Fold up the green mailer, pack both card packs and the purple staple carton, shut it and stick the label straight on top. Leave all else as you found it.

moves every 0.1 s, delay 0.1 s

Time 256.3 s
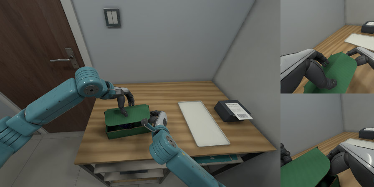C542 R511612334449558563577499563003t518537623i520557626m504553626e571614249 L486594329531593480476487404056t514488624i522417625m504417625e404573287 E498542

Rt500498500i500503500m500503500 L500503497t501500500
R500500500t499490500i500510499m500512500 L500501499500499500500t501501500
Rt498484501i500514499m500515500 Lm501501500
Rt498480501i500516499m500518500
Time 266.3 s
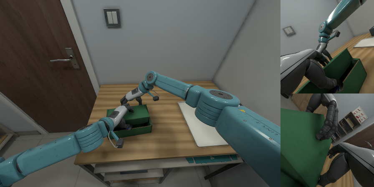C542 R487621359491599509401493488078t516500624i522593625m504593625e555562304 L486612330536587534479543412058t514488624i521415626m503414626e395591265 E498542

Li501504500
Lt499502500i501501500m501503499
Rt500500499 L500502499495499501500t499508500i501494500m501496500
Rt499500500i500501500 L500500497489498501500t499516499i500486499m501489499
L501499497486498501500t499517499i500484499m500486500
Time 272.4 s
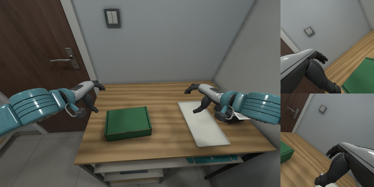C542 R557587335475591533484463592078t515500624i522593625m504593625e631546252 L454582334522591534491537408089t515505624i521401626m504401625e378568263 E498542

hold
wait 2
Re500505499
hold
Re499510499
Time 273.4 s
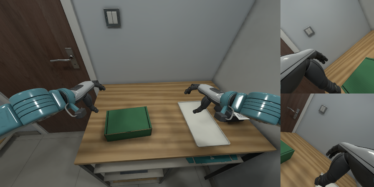C542 R557587335475591533484463591078t515500624i522593625m504593625e631551252 L454582334522591534491537408089t515505624i521401626m504401625e378568264 E498542

Re497517498
Re497518497
Re496520497
Re494523498
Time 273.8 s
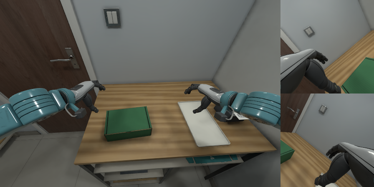C542 R557587335475591532484463591078t515500624i522593625m504593625e630557251 L454582334522591534491537408089t515505624i521401626m504401625e378568264 E498542

Re492527498
Re488532498
Re485535498
R500500500e482538498
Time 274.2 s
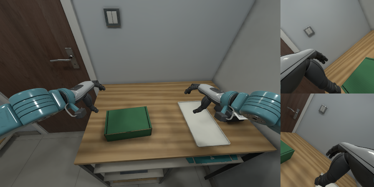C542 R557587335475591532484463591078t515500624i522593625m504593625e627568249 L454582334522591534491537408089t515505624i521401626m504401625e378568263 E498542

Re478539499
Re481529500
R500500500
hold
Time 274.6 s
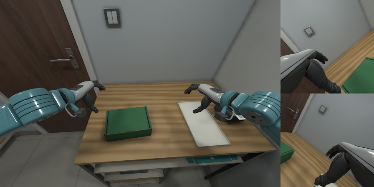C542 R557587335475591532484463591078t515500624i522593625m504593625e619583249 L454582334522591534491537408089t515505624i521401626m504401625e378568263 E498542

hold
hold
B497501501
B486506502
B472513504
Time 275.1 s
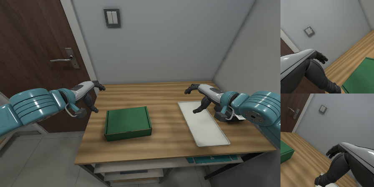C542 R557587335475591532484463591078t515500624i522593625m504593625e619584249 L454582334522591534491537408089t515505624i521401626m504401625e378568263 E498542

B461518506
B458520507
B465517506
B479510503
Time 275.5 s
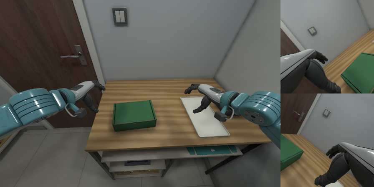C542 R557587335475591533484463591078t515500624i522593625m504593625e619584249 L454582334522591534491537408089t515505624i521401626m504401625e378568264 E498542

hold
hold
hold
hold
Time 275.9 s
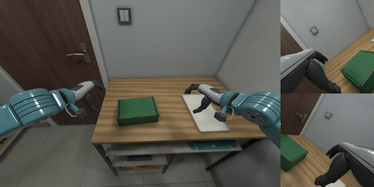C542 R557587335475591533484463591078t515500624i522593625m504593625e619584249 L454582334522591534491537408089t515505624i521401626m504401625e378568263 E498542

hold
hold
hold
hold
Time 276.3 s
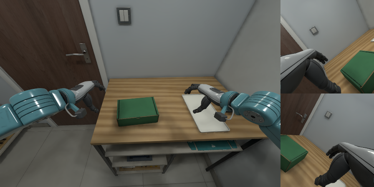C542 R557587335475591533484463591078t515500624i522593625m504593625e619584249 L454582334522591534491537408089t515505624i521401626m504401625e378568263 E498542

hold
R500506500e500504501 L500505501e504514500
R500514501e501512501 L500514501e508533501
R500522501499500500500e502519502 L500523501499500500500e510546501
R500524501e502521501 L500525501e511547501
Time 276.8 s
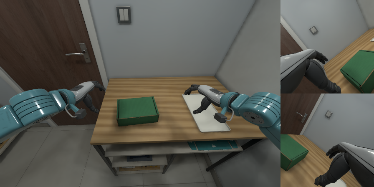C542 R557588334475591532484463591078t515500624i522593625m504593625e619584248 L454583334522591534490537408089t515505624i521401626m504401625e379572263 E498542

R500523500e503520500 L500523500e511544501
R500517499501500500500e504517502 L500517499e511540503
Re503511502 L500508499501500500500e511531504
Le508516502
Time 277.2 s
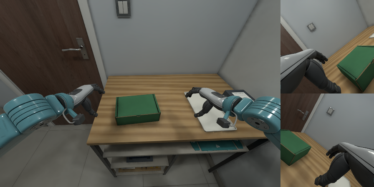C542 R557588330475591532484463592078t515500624i522593625m504593625e620583245 L455583329522591534490536407089t515505624i521401626m504401625e384582259 E498542

hold
L500500499
hold
hold
